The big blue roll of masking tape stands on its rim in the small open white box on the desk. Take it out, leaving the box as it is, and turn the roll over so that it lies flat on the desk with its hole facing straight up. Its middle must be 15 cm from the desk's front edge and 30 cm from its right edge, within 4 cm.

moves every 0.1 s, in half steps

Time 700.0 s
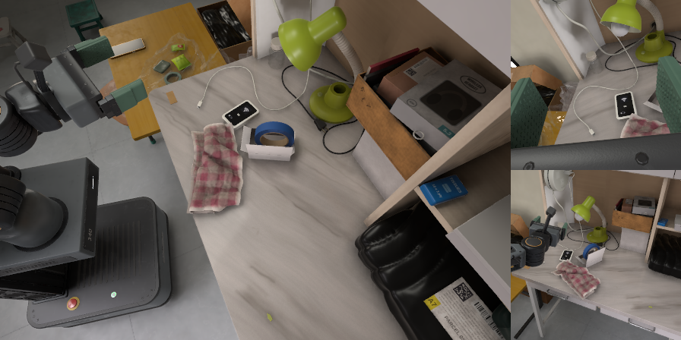C563 R442584340575508565563518425094e319574305

hold
R510508502500502503500
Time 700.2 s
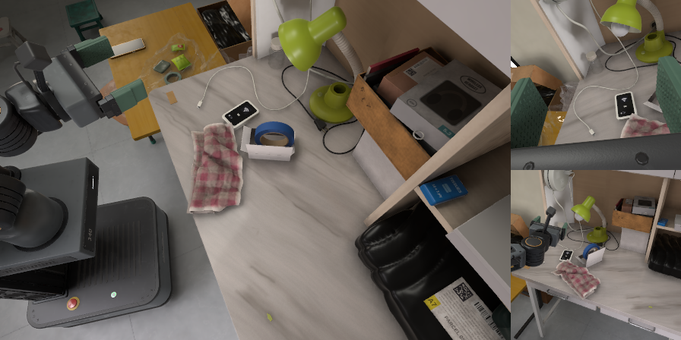C563 R442584340575508565563518425094e319574305

R522518507498506504500
R542532511498510507500
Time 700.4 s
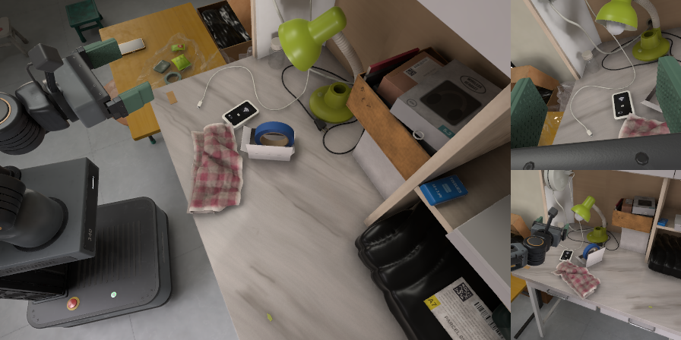C563 R445587341577510563561518423094e321574304

R557544513499516511500
R571556516496520514500
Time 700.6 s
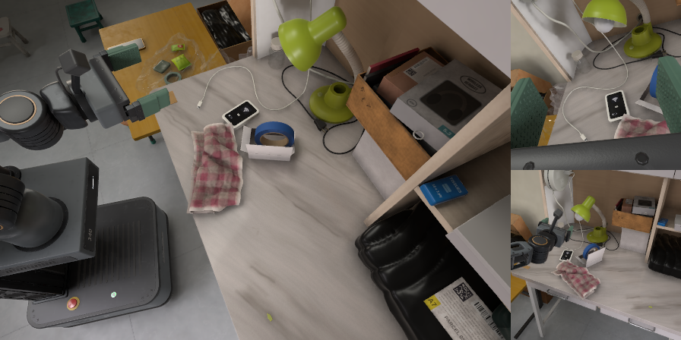C563 R452592343580514558555521419094e327572304

R577564519492522515490
R583568520489524518500
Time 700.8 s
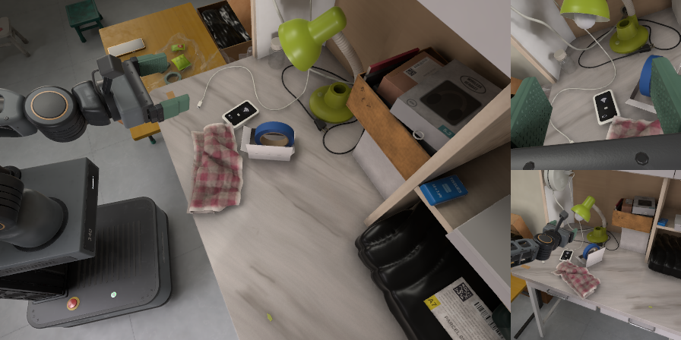C563 R461600345584521550546521414084e335571304

R583568520489526518485
R583566520488526516500
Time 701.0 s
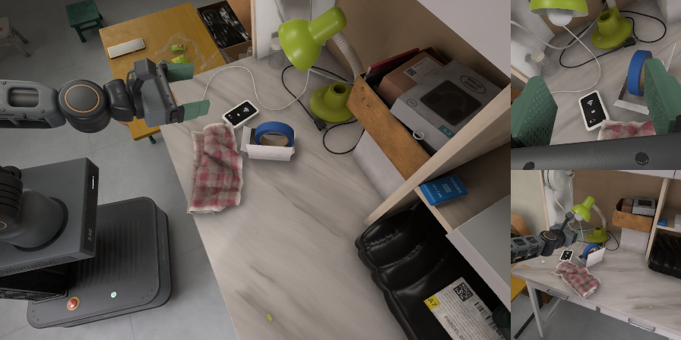C563 R470607347587528541537520409071e344571306

R581566518485526516483
R578564518484528518500
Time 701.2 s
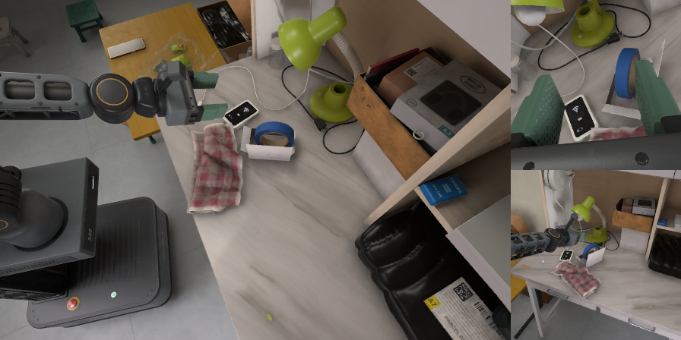C563 R478614349588536531526516405058e354572309

R574560516485528516491
R570556515485528516500
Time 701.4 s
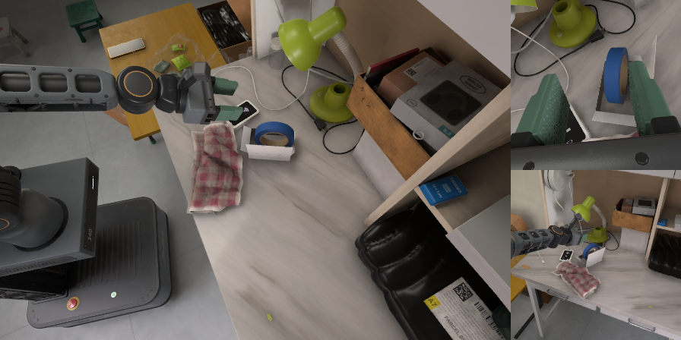C563 R484619351588542522518513403052e363575313

R567554512485528516500
R559548511486526518500
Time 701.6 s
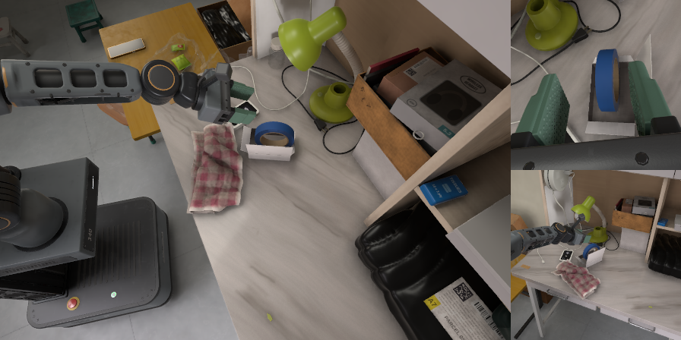C563 R493627352586550507505507400052e372579317

R549542509488524516500
R536532507491520514500
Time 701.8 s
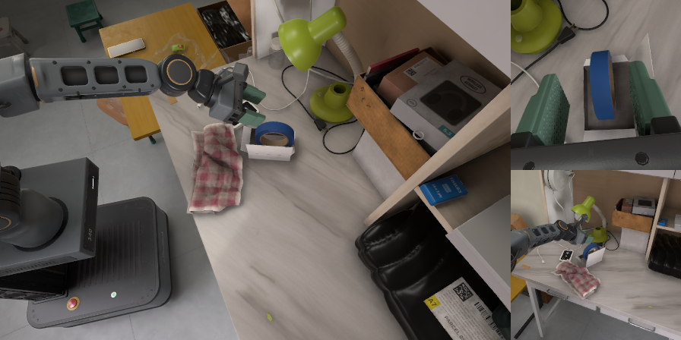C563 R498631353583555498496502400052e379583321

R524522505494514508500
R513510502497508506500
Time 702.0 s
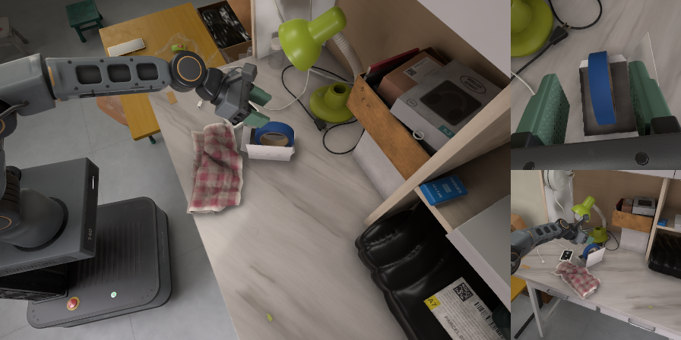C563 R500633354582557493491500400052e383586324

hold
hold
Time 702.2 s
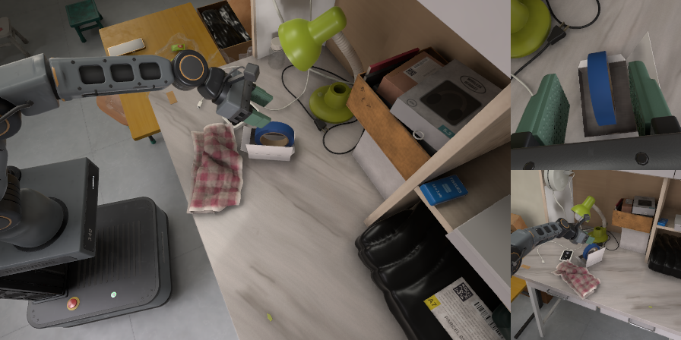C563 R500634354581558492491500400052e384587324

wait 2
R500502500
R500518500500500503500
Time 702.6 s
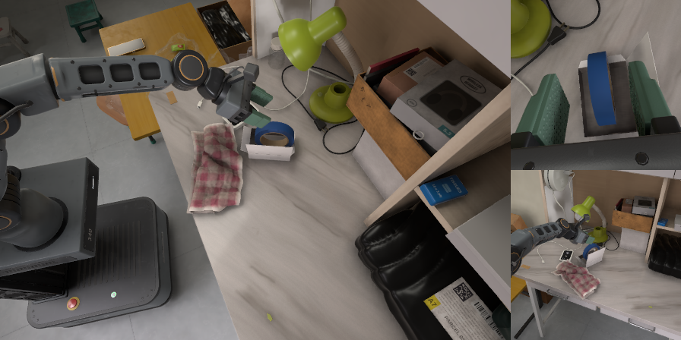C563 R500634354581558492491500400052e384587324

R499536501500500508500
R499556501501500513500
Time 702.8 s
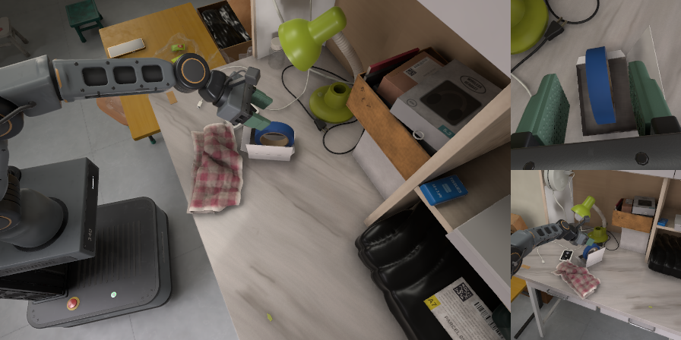C563 R500637354579560492491500400052e385588324

R499570501501500513500
R500570500502500509500
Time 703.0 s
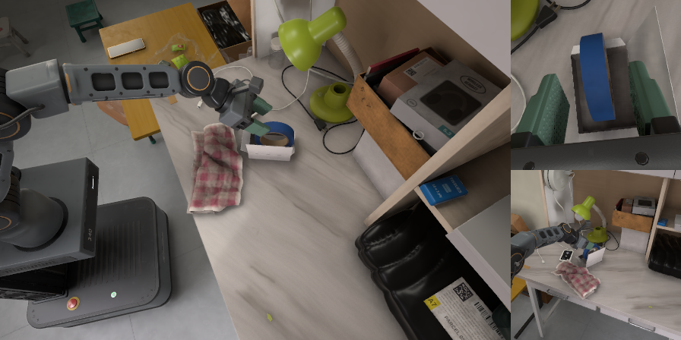C563 R500643354577563493491500400052e387590325

R500560500501500504460
R500542500
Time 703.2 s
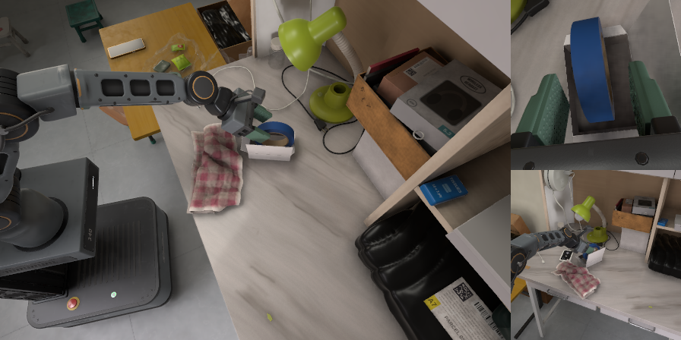C563 R500650354575565493491500400052e389591326

R499530501
R499514501
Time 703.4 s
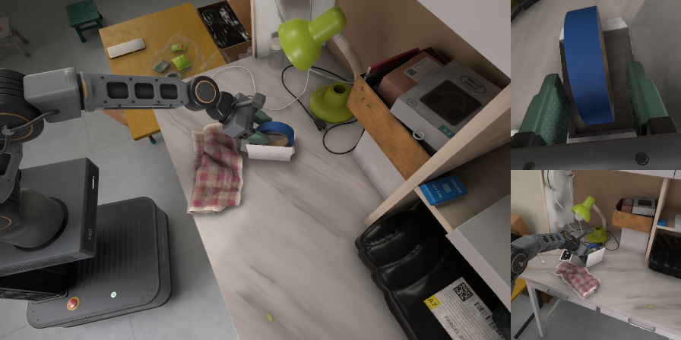C563 R500655354575566493491500400045e390592326

R500504500
hold
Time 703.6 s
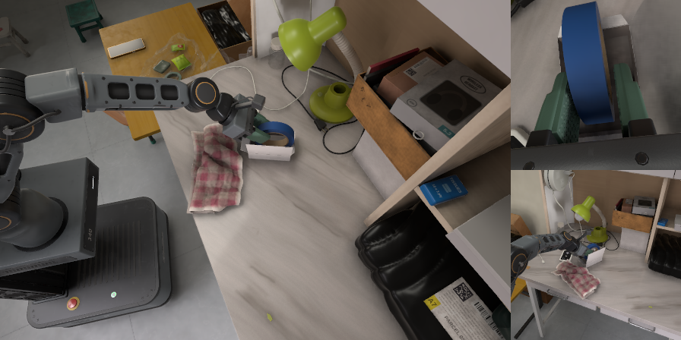C563 R500655354575566493491500400027e390592326

R500500500500500500473
hold
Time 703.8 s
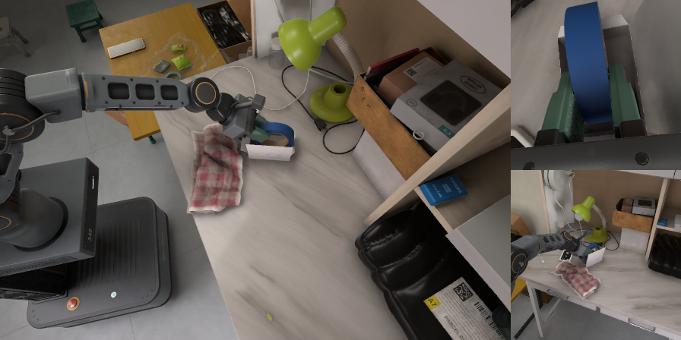C563 R500655354575565493491500400023e390592326

hold
hold
R500482500
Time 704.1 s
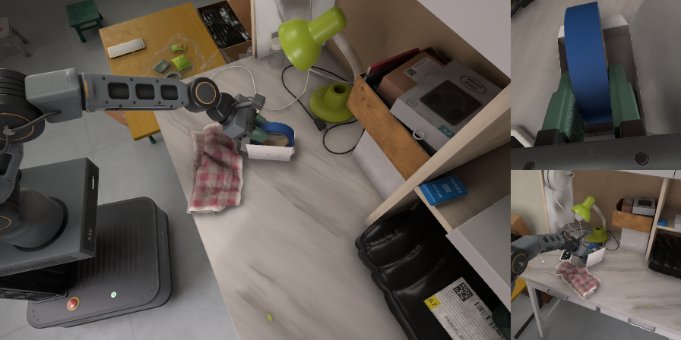C563 R500655354575565493491500400023e390592326

R500462500
R499440499
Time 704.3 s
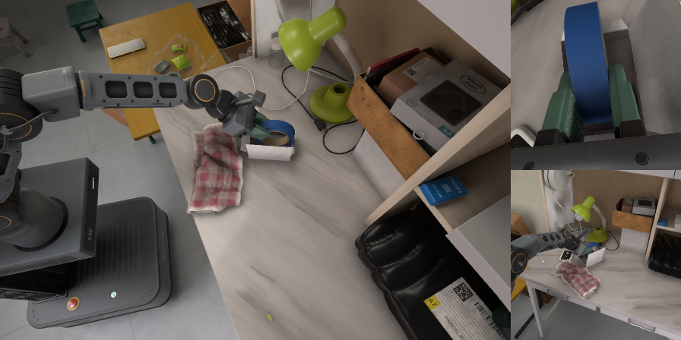C563 R500652354575566493491500400023e389591326

R500426497
R500416494
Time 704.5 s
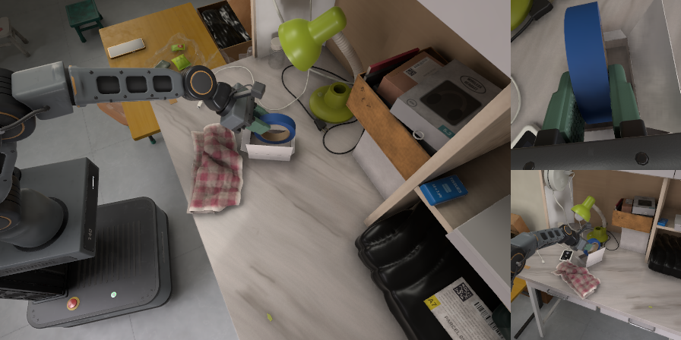C563 R500644354575566493491500400023e387590325

R500416494
R500430492
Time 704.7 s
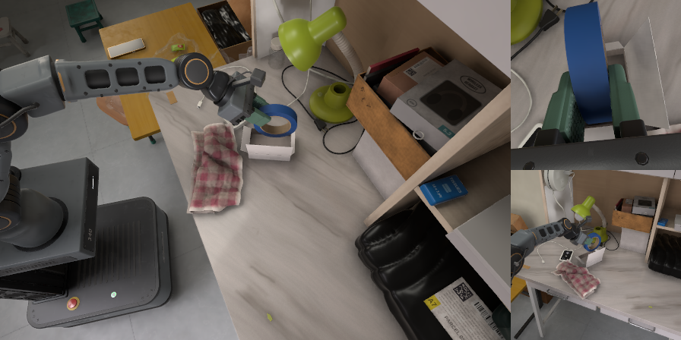C563 R500635354575566493491500400023e385588324

R500448492
R500474494
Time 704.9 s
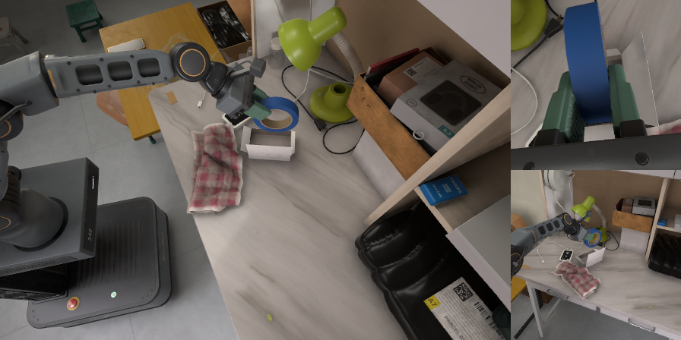C563 R500630353575566493491500400023e385587323

hold
R500498500
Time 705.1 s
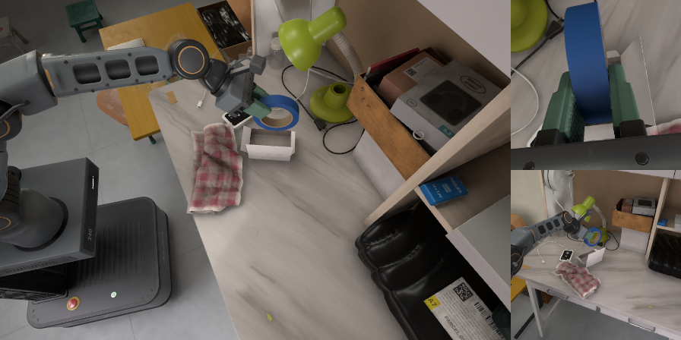C563 R500628352575566493491500400023e385587323

hold
hold
